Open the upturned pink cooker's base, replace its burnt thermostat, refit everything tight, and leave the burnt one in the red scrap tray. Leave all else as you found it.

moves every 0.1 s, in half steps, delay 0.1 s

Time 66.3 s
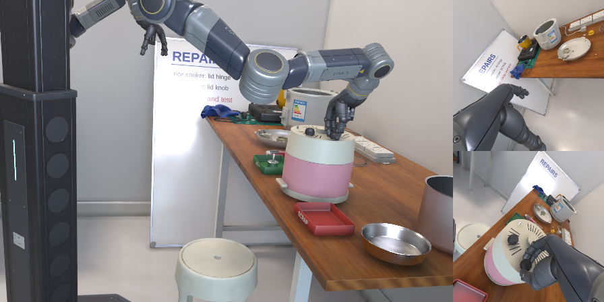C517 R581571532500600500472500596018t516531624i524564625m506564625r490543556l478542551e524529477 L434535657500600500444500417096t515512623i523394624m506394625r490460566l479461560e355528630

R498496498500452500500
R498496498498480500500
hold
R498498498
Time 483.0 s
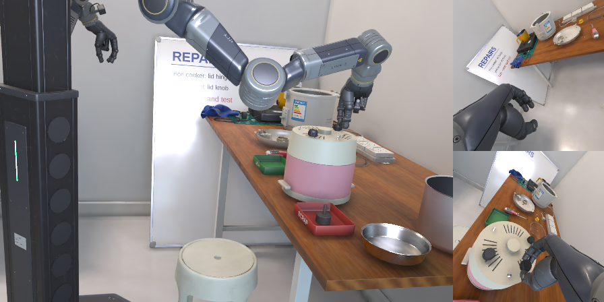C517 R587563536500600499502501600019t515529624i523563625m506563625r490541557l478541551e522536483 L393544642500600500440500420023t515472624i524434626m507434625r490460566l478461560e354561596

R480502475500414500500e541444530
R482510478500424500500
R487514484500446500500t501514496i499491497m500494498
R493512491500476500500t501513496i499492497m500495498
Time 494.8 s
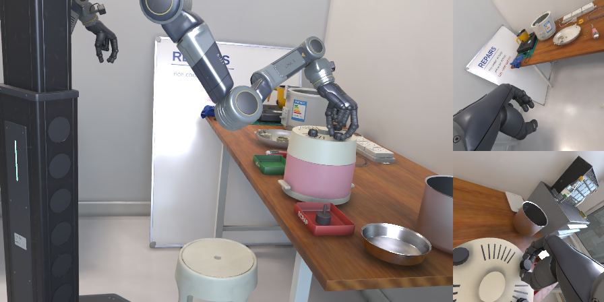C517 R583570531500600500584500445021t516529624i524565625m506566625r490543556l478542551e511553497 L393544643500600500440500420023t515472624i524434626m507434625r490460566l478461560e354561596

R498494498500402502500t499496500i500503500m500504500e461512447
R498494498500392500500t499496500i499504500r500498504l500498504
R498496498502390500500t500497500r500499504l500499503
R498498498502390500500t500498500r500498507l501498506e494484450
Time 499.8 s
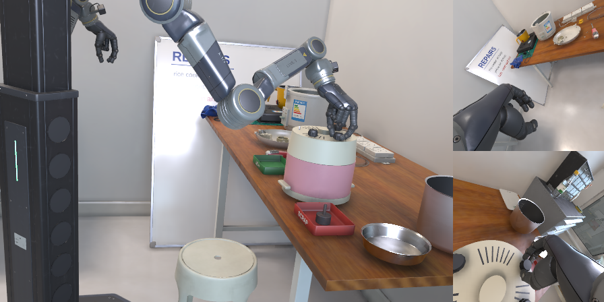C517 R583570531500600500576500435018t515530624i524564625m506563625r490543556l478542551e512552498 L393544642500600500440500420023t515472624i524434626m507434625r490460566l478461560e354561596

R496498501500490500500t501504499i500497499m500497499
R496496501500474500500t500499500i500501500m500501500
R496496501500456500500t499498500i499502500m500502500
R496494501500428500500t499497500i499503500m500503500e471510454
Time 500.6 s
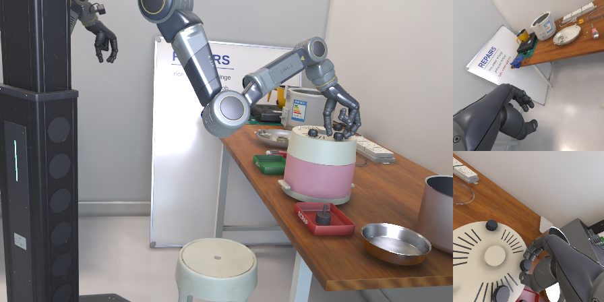C517 R583569531499600499599501515030t515525624i524570626m506570625r490542557l479540552e504555486 L393544642500600500440500420023t515472624i524434626m507434625r490460566l478461560e354561596

R501498496502392500500l500499505
R501498496502392500500m500499500r500500502
R501498496502390500500l501500502
R499498496502390500500r500500502l501500502
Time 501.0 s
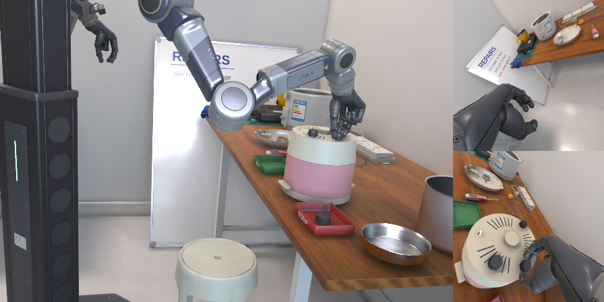C517 R583569531500600499556501583032t515524624i524570626m506570625r490541562l478539558e506549477 L393544642500600500440500420023t515472624i524434626m507434625r490460566l478461560e354561596

R500498498500390500500r500500502
R500498500500390500500r500500502
R500498500502392500500r500500502e578418549
R498502500502410500500
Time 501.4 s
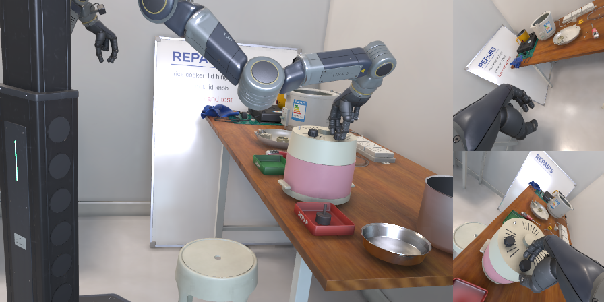C517 R584569531500600500477500597032t515524624i524570626m506570625r490541564l479539559e521535481 L393544642500600500440500420023t515472624i524434626m507434625r490460566l478461560e354561596

R498504498500434500500r500499501
R498502498500464500500r500499501
hold
hold
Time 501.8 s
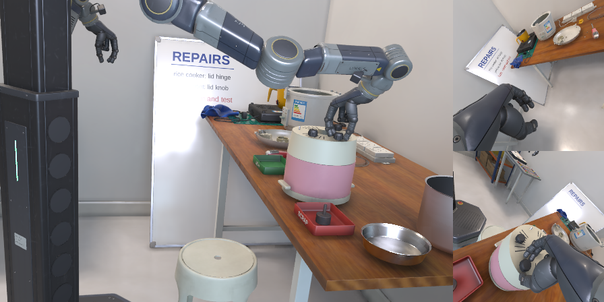C517 R584570531500600500440500580032t515524624i524570626m506570625r490540566l479539559e531523490 L393544643500600500440500420023t515472624i524434626m507434625r490460566l478461560e354561596

hold
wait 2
R498500500
hold
hold
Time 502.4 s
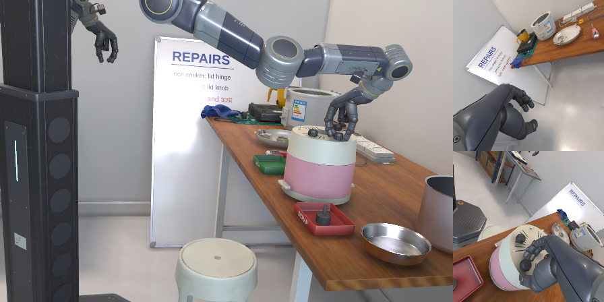C517 R584570531500600500440500580032t515524624i524570626m506570625r490540566l479539559e531523491 L393544642500600500440500420023t515472624i524434626m507434625r490460566l478461560e354561596

R498498498
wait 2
Rt500504500i500494499m500495500
hold
Rt500504500i500494500m500495500
Rt500504500i500501500m500499500
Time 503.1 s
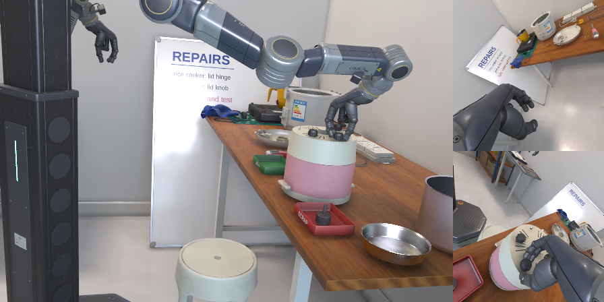C517 R584570531500600500440500580025t515527624i524566625m506567625r490540566l479539559e531523491 L393544642500600500440500420023t515472624i524434626m507434625r490460566l478461560e354561596

Rm500501500
Ri499497499m500498499
Rt501509498i499493499m500493498r500500498l500501498
Rt501511497i499492499m500492498r500500497l501500497
R498498498500512500500r500500497l501500497
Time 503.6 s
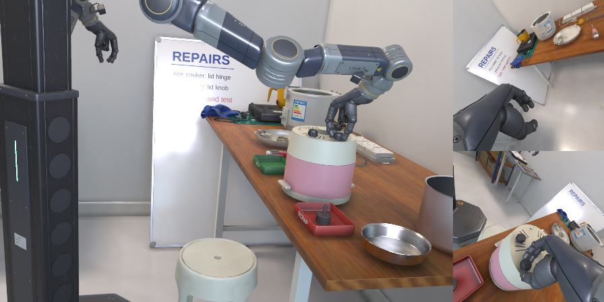C517 R584570531500600500440500580020t515530624i524565625m506565625r490540565l479539558e531523491 L393544642500600500440500420023t515472624i524434626m507434625r490460566l478461560e354561596

R498498498500534500500t501512496i499492498m499492497r500500497l501500497
R498500498500560498500t501513496r500500497
R498500498500582498500t502514496r500500497l500500498e444560442
R495500497500592500500t502515496i499492498m500492497r500500497l500500498
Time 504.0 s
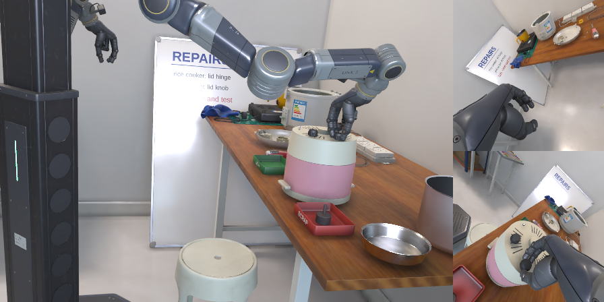C517 R584570531500600500462500592019t515530624i524564625m506564625r490540561l479539555e526529485 L393544642500600500440500420023t515472624i524434626m507434625r490460566l478461560e354561596

R496500499500596500500t502517495i498491497m500491497l500500498
R496500499500598500500r500501498l500501498
R496500499500598500500
R496500499500598500500r499501498l500501499e449546500
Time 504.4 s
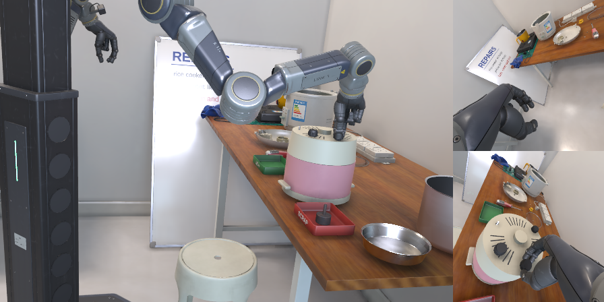C517 R583570531500600500540500592018t515530624i524564625m506564625r491540558l479540552e512543476 L393544642500600500440500420023t515472624i524434626m507434625r490460566l478461560e354561596

R496500501500598500500
R496500501500596500500
R498500500500596500500m500490496r500502499l500501499
R498500500500598500500
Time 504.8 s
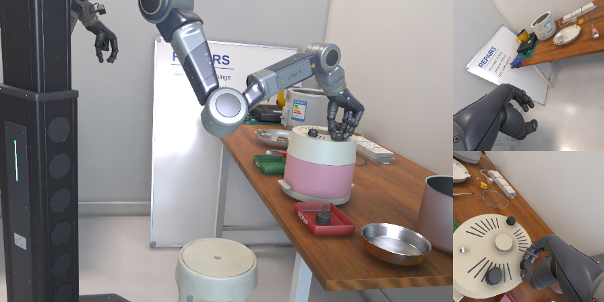C517 R583570531500600500591500542018t515530624i523564625m506564625r490541557l478541552e502553479 L393544642500600500440500420023t515472624i524434626m507434625r490460566l478461560e354561596

R498498500500598500500e523502543
R498498500498598502500
R498500500498598502500
R498498500498588500500e547480553
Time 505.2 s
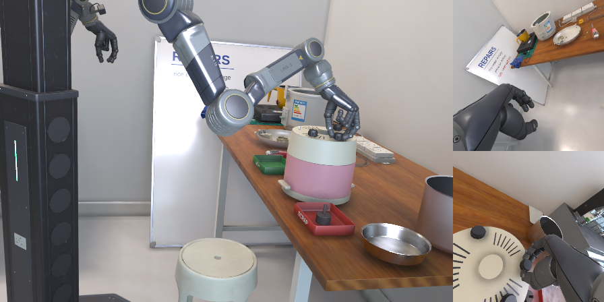C517 R583570531500600500595500470019t515530624i523563625m506564625r490543556l478541551e506554488 L393544642500600500440500420023t515472624i524434626m507434625r490460566l478461560e354561596

R498498500498570500500
R498498500500546500500
R498498500500520500500
hold
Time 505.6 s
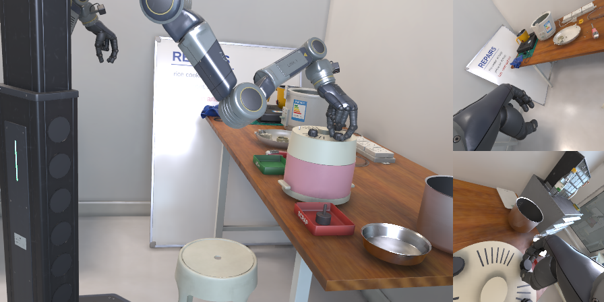C517 R583570531500600500574500432018t514530624i523563625m506564625r490543556l478541551e513551498 L393544643500600500440500420023t515472624i524434626m507434625r490460566l478461560e354561596

hold
R498498500500496500500t501509498i500495499m500495499
R498498500500490500500t499500500i500499500m500499500
R496496501500476500500t500499500i500502500m500501500
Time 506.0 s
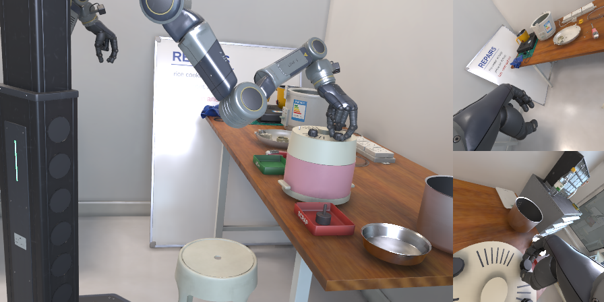C517 R583570531500600500574500432019t514530624i524564625m506565626r490543556l478541551e513551498 L393544642500600500440500420023t515472624i524434626m507434625r490460566l478461560e354561596

R496496499500458500500t500498500i499503500m500503500
R498494498500432500500t500497500i500503500m500504500e471512454
R497492496500412500500t500495500i500504500m500504500r500499502l500499501
R497494496500404500500r500497503l501497503
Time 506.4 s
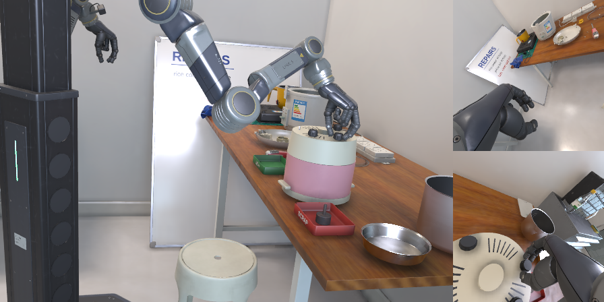C517 R583570531500600499594500467026t514527624i523567626m506569626r490543556l478541551e509553492 L393544643500600500440500420023t515472624i524434626m507434625r490460566l478461560e354561596

R497498496502402500500r500498506l501498505e470500450
R497500496502402502500r500499504
R499498496500402500500l500500502
R502498498500402500500t501500500r500500502l500500502
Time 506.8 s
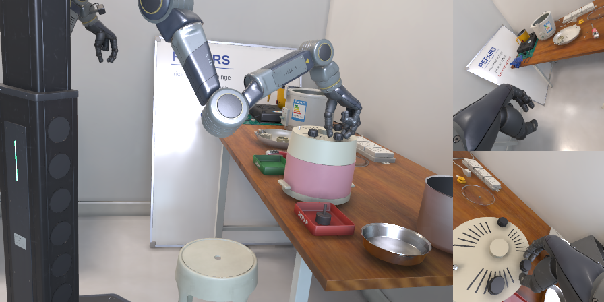C517 R583569531499600499592501538032t514524624i524570626m506570626r490540562l479539556e503553481 L393544642500600500440500420023t515472624i524434626m507434625r490460566l478461560e354561596

R501498496502402500500r500500502
R499498496502402500500r500500502
R500498498502402502500r500500502l501500502e554446494
R500498498500402502500r500500502
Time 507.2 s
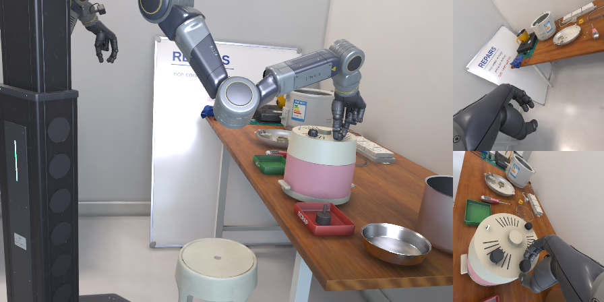C517 R583570531500600499551501586032t515524624i524570626m506570626r490540564l478539557e508546476 L393544642500600500440500420023t515472624i524434626m507434625r490460566l478461560e354561596

R500498498500402500500r500500502l500500502
R500498500502402500500
R500500500502404500500
R498502500502420500500
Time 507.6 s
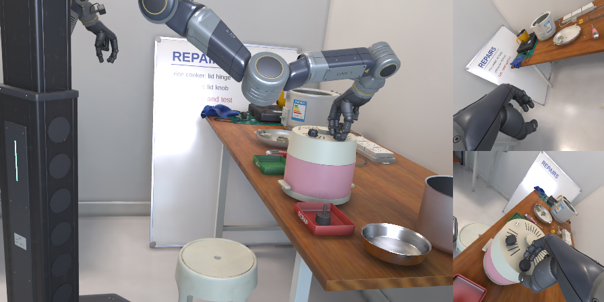C517 R584570530500600500471500596032t515524624i524570626m506570626r490540566l478539560e523532481 L393544642500600500440500420023t515472624i524434626m507434625r490460566l478461560e354561596

R498504500500440500500
R498502498500468498500
R497498496500490498500
hold
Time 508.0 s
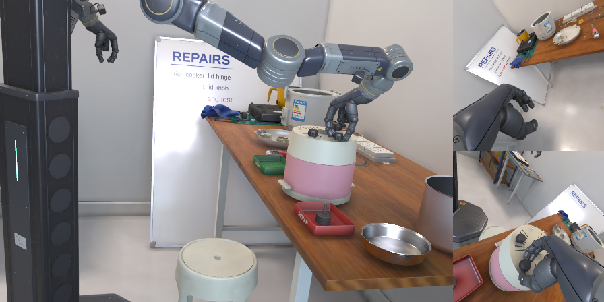C517 R584570531500600500438500578032t515524624i524570626m506570626r490540566l478539560e531523491 L393544643500600500440500420023t515472624i524434626m507434625r490460566l478461560e354561596

hold
R498500500t500504500i500495500m500495499
Rt500505500m500494499
Ri500494500m500494500
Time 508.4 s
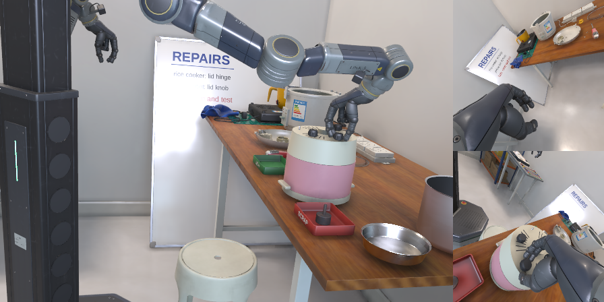C517 R584570530500600500438500578030t515524624i524569626m506569626r490540566l478539560e531523491 L393544642500600500440500420023t515472624i524434626m507434625r490460566l478461560e354561596

Rt500504500i500499500m500496500
Rt500502499i500498499m500499499
Rt500508498i499495498m500497498r500500498l501500498
Rt501514496i499491498m500494497r500500497
Rr500500497l501500497
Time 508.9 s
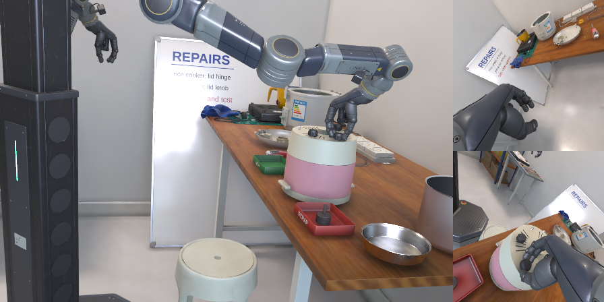C517 R584571531500600500438500578020t515530624i524565625m506565625r490540565l479539559e531523491 L393544642500600500440500420023t515472624i524434626m507434625r490460566l478461560e354561596

R498498498500504500500i499491498m499492498r500500497
R498498498500522500500t501513496i498491497r500500497l501500497e488510476
R498498498500546500500r500500497
R495500497500572500500t502515495i498490497m500493497r500500497l500500498
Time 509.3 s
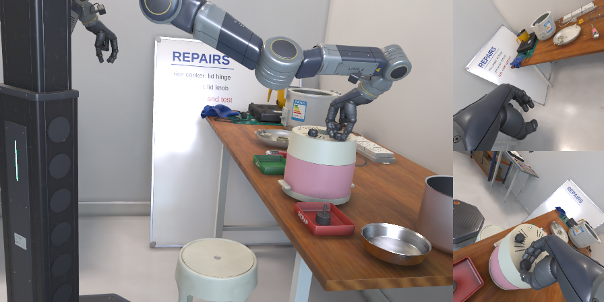C517 R584571531500600500447500585018t515531624i524564625m506563625r490540561l479539555e530524489 L393544643500600500440500420023t515472624i524434626m507434625r490460566l478461560e354561596

R495498497500590498500t502516495r500500497l500500498
R496498499500596498500l500501498
R496500499500598500500r500501498
R496500499500598500500e434556478
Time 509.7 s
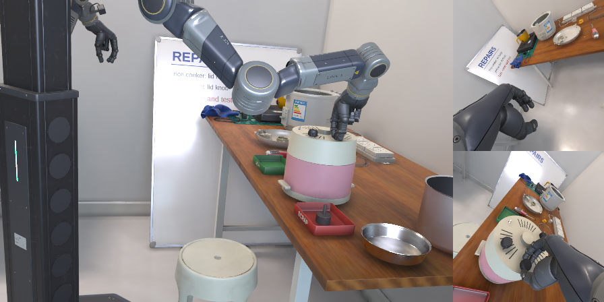C517 R584571530500600499511501599018t514531624i524564625m506563625r491540558l479540553e518537478 L393544642500600500440500420023t515472624i524434626m507434625r490460566l478461560e354561596

R496498501500598500500l500501499
R496498501500598500500r499501499
R496500501500598500500
R496500501500598498500
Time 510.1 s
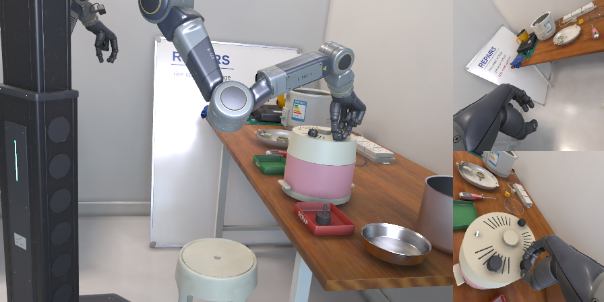C517 R583571531499600500575501566018t514531624i524564625m506563625r490541557l479541552e505549476 L393544642500600500440500420023t515472624i524434626m507434625r490460566l478461560e354561596

R496498501500598500500r500501499l500501499e495520533
R496498503500598500500
R498500502498598500500
R498500500498598500500e543492552
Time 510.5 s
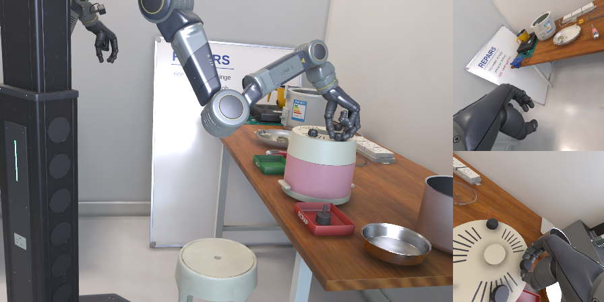C517 R583571531500600500600500499018t514531624i524564625m506564625r490542556l478542551e503554483 L393544642500600500440500420023t515472624i524434626m507434625r490460566l478461560e354561596

R498498500498596500500
R498498500500580500500
R498498500500560500500
R498498500500534500500
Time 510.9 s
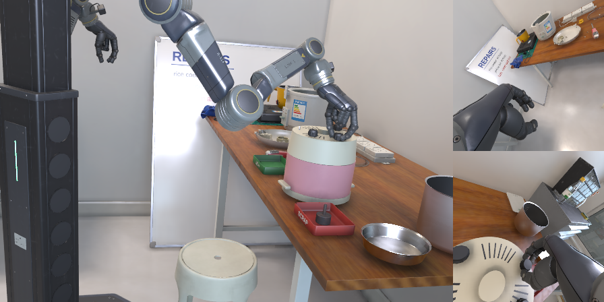C517 R583571531501600500579500439018t514531624i524564625m506564625r490542556l478542551e511552494 L393544643500600500440500420023t515472624i524434626m507434625r490460566l478461560e354561596

hold
Rt504516495i498490497r500501500
hold
Rt503512497i498492498m500495498
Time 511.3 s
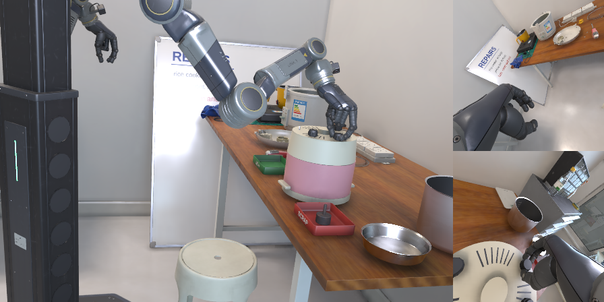C517 R583571531501600500573500431018t514531624i524564625m506564625r490543556l478542551e513551498 L393544642500600500440500420023t515472624i524434626m507434625r490460566l478461560e354561596

R498498500500496500500t501504499i500497499m500498499
R498498500500490500500t500499500i500501500m500501500r500499500e500496490
R498496500500474500500t500498500i500502500m500502500
R498496498500456500500t500497500i500503500m500503500
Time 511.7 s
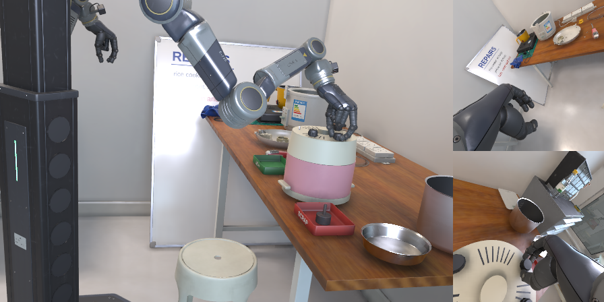C517 R583570531500600500577500436021t514530624i524566626m505565625r490542556l478542551e513551496 L393544642500600500440500420023t515472624i524434626m507434625r490460566l478461560e354561596

R498494498500434502500t500496500i500504500m500504500
R497492496500414502500t500496500m500504500r500499504l500499504e463512447
R497496496500404500500t500497500m501503500l500499503e463506443
R497498496502402500500m501501500r500499507l501498505
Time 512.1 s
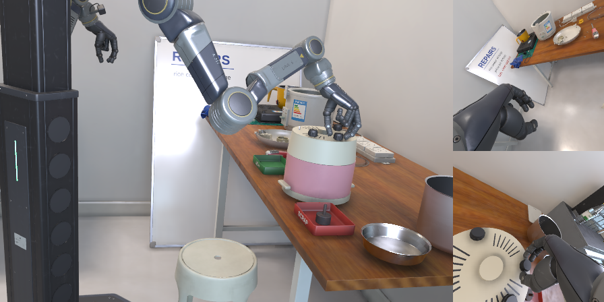C517 R583570531499600499599501485030t514525624i524570626m506570625r490541558l478541553e507553488 L393544643500600500440500420023t515472624i524434626m507434625r490460566l478461560e354561596

R497498496502402500500t501499500l500500503
R499498496502402500500r500500504l500500503
R501498496502402500500l500500502e515468463
R501498496502404500500r500500502
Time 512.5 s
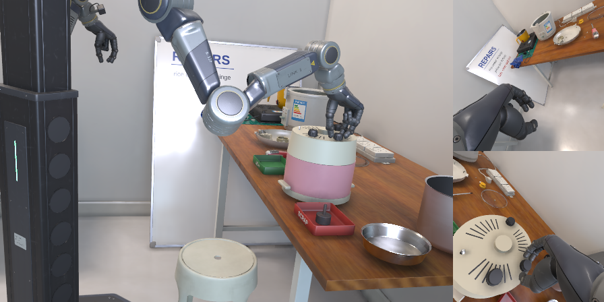C517 R583570531500600499583501556031t515524624i524570626m506570625r490541564l478540557e503552478 L393544642500600500440500420023t515472624i524434626m507434625r490460566l478461560e354561596

R499498496500404500500l500500501
R500498498500402500500l500500501
R500498500502400500500
R500498500502402500500l501499501
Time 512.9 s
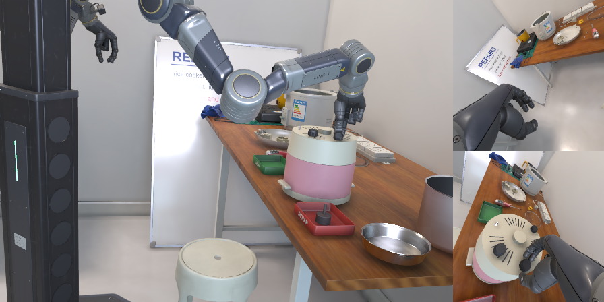C517 R584570530500600499525501597031t515524624i524570626m506570625r490540566l478540558e512542475 L393544642500600500440500420023t515472624i524434626m507434625r490460566l478461560e354561596

R500498500500402500500
R500500498500406500500
R498502498502420500500
R498504500502440500500
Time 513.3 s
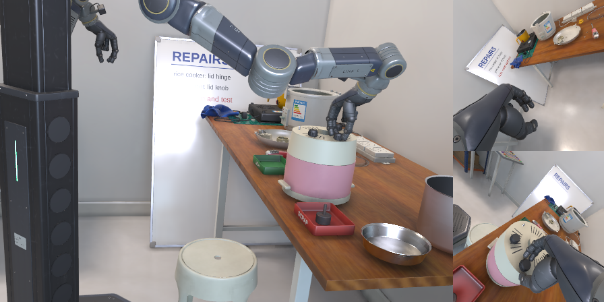C517 R584570531500600500455500589031t515524624i524570626m506570625r490540566l479539559e527528484 L393544642500600500440500420023t515472624i524434626m507434625r490460566l478461560e354561596

R498502498500468500500
hold
hold
hold
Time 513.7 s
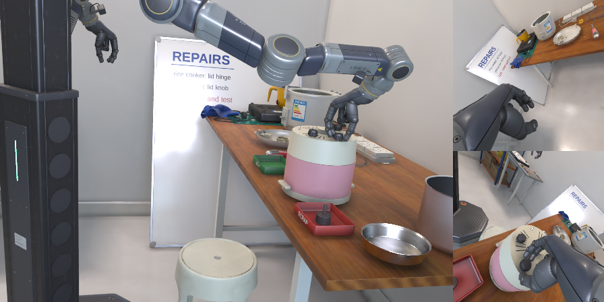C517 R584570531499600500438499578031t515524624i524570626m506570625r490540566l479539559e532522491 L393544642500600500440500420023t515472624i524434626m507434625r490460566l478461560e354561596

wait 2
Rt500503501i500494500m500495500
hold
Rt500504500i500494500m500495500
Rt500505500i499499500m500496500
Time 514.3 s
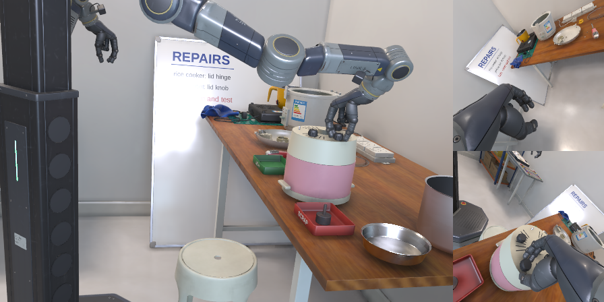C517 R584571531500600500438500578025t515526625i524566626m506567625r490540566l479539559e532522491 L393544642500600500440500420023t515472624i524434626m507434625r490460566l478461560e354561596

Rt500505499i499496499m500499499
Rt501510497i499493498m500496498r500500497l500500498
Rt501516495i499490497m499493497
Rt501516495i498489497m499492497r500500497l501500497
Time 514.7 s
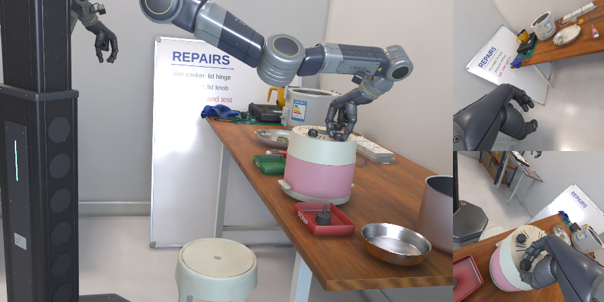C517 R584571531500600500438500579020t515530624i524565626m506565625r490540565l479539559e532522491 L393544642500600500440500420023t515472624i524434626m507434625r490460566l478461560e354561596

R498498498500512498500t501516495i498488496m500491497r500500497e493506483
R498498498500534498500t502516495m500492497l501501498
R496498499500560500500r500500497l500500498
R498500498500582500500i498489497l500500498
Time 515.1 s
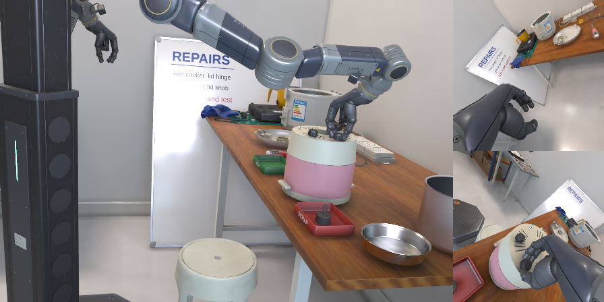C517 R584571531500600500447500585018t514531624i524564625m506564625r491540561l479539556e529525487 L393544643500600500440500420023t515472624i524434626m507434625r490460566l478461560e354561596

R498500498500594500500r500500497l500500498e433564444
R496498499500596498500
R496500499500598498500r499501498l500501498
R496500499500598500500
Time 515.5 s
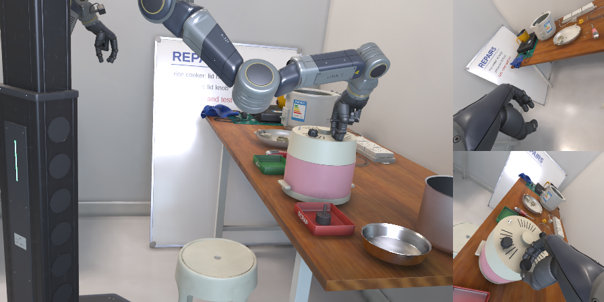C517 R584571530500600499511501599018t514531624i524564626m506563624r491540558l479540553e516538476 L393544642500600500440500420023t515472624i524434626m507434625r490460566l478461560e354561596

R496498501502598500500
R496500501500598500500r500501499l500501499e458540506
R496500501500598500500
R496500501500596500500
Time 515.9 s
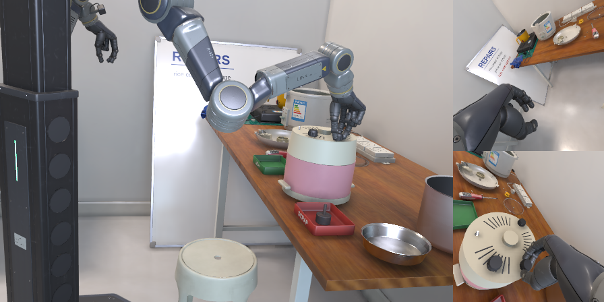C517 R583571531500600500575500566018t514531624i524564626m506563624r490541557l478541552e504549475 L393544642500600500440500420023t515472624i524434626m507434625r490460566l478461560e354561596

R496500501500596500500t504517495r500501499
R498500502500598500500e523506545
R498498502498598500500
R498500502498598500500
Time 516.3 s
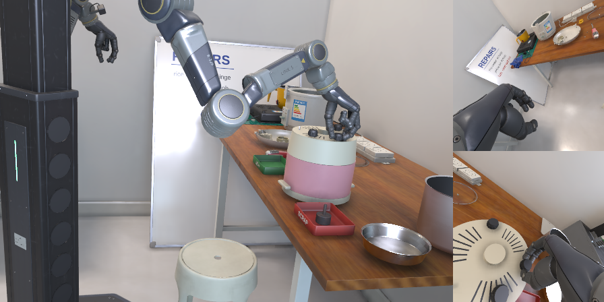C517 R583571531500600500600500509018t514531624i524564626m506563624r490542556l478541551e504554483 L393544642500600500440500420023t515472624i524434626m507434625r490460566l478461560e354561596

R498500502500588500500e547482555
R498498500500572500500
R498498500498548502500
hold
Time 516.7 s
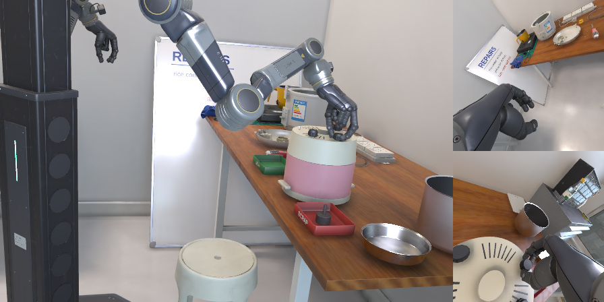C517 R583571531501600500583499444018t514531624i524564626m506563624r490542556l478541551e512551494 L393544642500600500440500420023t515472624i524434626m507434625r490460566l478461560e354561596

hold
R498498500500500500500
hold
hold
R498498500500496500500t502509498i499494499m500497499
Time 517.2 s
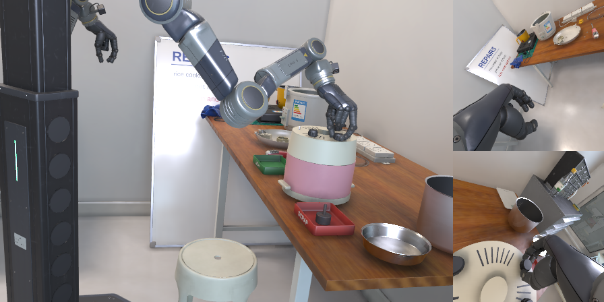C517 R583571531501600500574499432018t514530624i524564626m506563624r490542556l478541551e514550496 L393544642500600500440500420023t515472624i524434626m507434625r490460566l478461560e354561596

R498498500500490500500t500499500i500499500m500499500
R498496500500476500500t500499500i500501500m500501500
R498496500500458502500t500498500i500503500m500503500
R496494499500432502500t500497500i500504500m500504500e471510454
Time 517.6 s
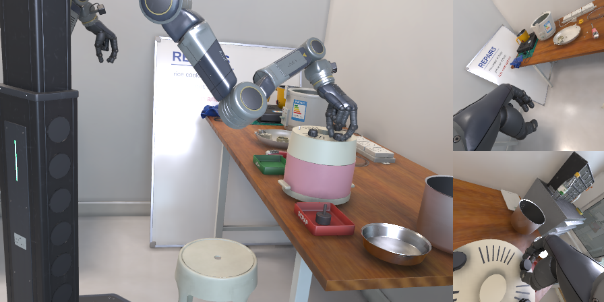C517 R583570531500600500580499439021t514529624i524565626m506564625r490542556l478541551e513551494 L393544642500600500440500420023t515472624i524434626m507434625r490460566l478461560e354561596

R496494499500412500500t500495500i500505500m500505500r500499502l500499501
R497494496502404500500i500503499m500505500r500497503l501497503
R497498496500404500500m500502500r500499506l500498505e470498448
R499498496500404500500t501499500r500499504
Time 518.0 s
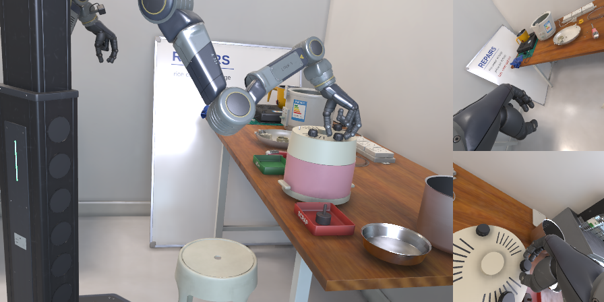C517 R583570531499600500600501496031t514524624i524570626m506570625r490541558l478540552e505553484 L393544642500600500440500420023t515472624i524434626m507434625r490460566l478461560e354561596

R499498496502402500500r500500503l500500502
R501500496502402500500r500500502l501500502
R501500496500402500500r500500502
R499498496500402500500r500500502l501500502
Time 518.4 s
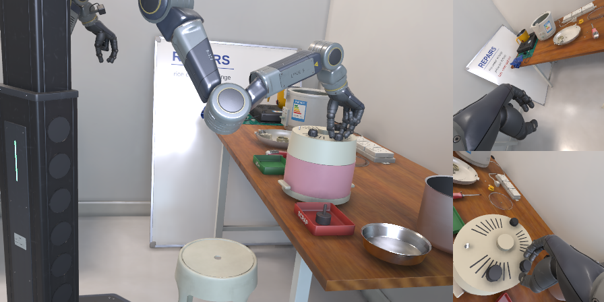C517 R583570531500600499577500564032t515524624i524570625m506571625r490540563l478539556e505549475 L393544642500600500440500420023t515472624i524434626m507434625r490460566l478461560e354561596

R499498496502402500500r500500502l500500502
R500498498502402500500r500500502e563442513
R500496500500402500500
R500498500500404500500
